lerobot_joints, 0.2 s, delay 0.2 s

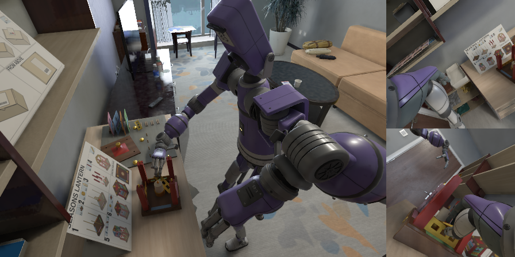R joints 43 31 -58 72 -23 43 56, 465 9 70, 29 75 -60, 11 60 79, 11, tips 15 35 125, 22 61 125, 5 61 125, -10 40 66. L joints 86 107 -39 103 103 -86 2, 300 500 463, 0 0 -100, -100 0 0, 96, tips 15 12 123, 21 -106 124, 4 -106 125, -13 -107 122. Torso joints 519. Base. Camera 414 689 893, -15 -76 -63, -97 23 -4
{"right_j1.pos": 43.1, "right_j2.pos": 31.1, "right_j3.pos": -57.7, "right_j4.pos": 71.7, "right_j5.pos": -22.9, "right_j6.pos": 42.8, "right_j7.pos": 55.8, "right_grip.pos": 12, "right_thumb_x.pos": 15.4, "right_thumb_y.pos": 34.7, "right_thumb_z.pos": 124.9, "right_index_x.pos": 22.2, "right_index_y.pos": 61.2, "right_index_z.pos": 125.5, "right_middle_x.pos": 5.4, "right_middle_y.pos": 61.1, "right_middle_z.pos": 125.3, "right_ring_x.pos": -10.0, "right_ring_y.pos": 40.2, "right_ring_z.pos": 66.1, "left_j1.pos": 86.0, "left_j2.pos": 107.4, "left_j3.pos": -39.1, "left_j4.pos": 103.1, "left_j5.pos": 103.2, "left_j6.pos": -85.6, "left_j7.pos": 1.8, "left_grip.pos": 100, "left_thumb_x.pos": 15.0, "left_thumb_y.pos": 12.0, "left_thumb_z.pos": 123.1, "left_index_x.pos": 21.1, "left_index_y.pos": -105.7, "left_index_z.pos": 124.2, "left_middle_x.pos": 4.0, "left_middle_y.pos": -106.2, "left_middle_z.pos": 125.3, "left_ring_x.pos": -12.5, "left_ring_y.pos": -106.9, "left_ring_z.pos": 121.5, "t1.pos": 518.7, "forward.pos": 0.0, "left.pos": 0.0, "turn_left.pos": 0.0}

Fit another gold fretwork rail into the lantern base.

{"right_j1.pos": 43.1, "right_j2.pos": 31.1, "right_j3.pos": -57.7, "right_j4.pos": 71.7, "right_j5.pos": -22.9, "right_j6.pos": 42.8, "right_j7.pos": 55.8, "right_grip.pos": 0, "right_thumb_x.pos": 16.4, "right_thumb_y.pos": 40.7, "right_thumb_z.pos": 123.9, "right_index_x.pos": 21.6, "right_index_y.pos": 55.8, "right_index_z.pos": 124.3, "right_middle_x.pos": 3.9, "right_middle_y.pos": 56.7, "right_middle_z.pos": 125.3, "right_ring_x.pos": -10.0, "right_ring_y.pos": 40.2, "right_ring_z.pos": 66.2, "left_j1.pos": 86.0, "left_j2.pos": 107.4, "left_j3.pos": -39.1, "left_j4.pos": 103.1, "left_j5.pos": 103.2, "left_j6.pos": -85.6, "left_j7.pos": 1.8, "left_grip.pos": 100, "left_thumb_x.pos": 15.0, "left_thumb_y.pos": 12.0, "left_thumb_z.pos": 123.1, "left_index_x.pos": 21.1, "left_index_y.pos": -105.7, "left_index_z.pos": 124.2, "left_middle_x.pos": 4.0, "left_middle_y.pos": -106.2, "left_middle_z.pos": 125.3, "left_ring_x.pos": -12.5, "left_ring_y.pos": -106.9, "left_ring_z.pos": 121.5, "t1.pos": 518.7, "forward.pos": 0.0, "left.pos": 0.0, "turn_left.pos": 0.0}
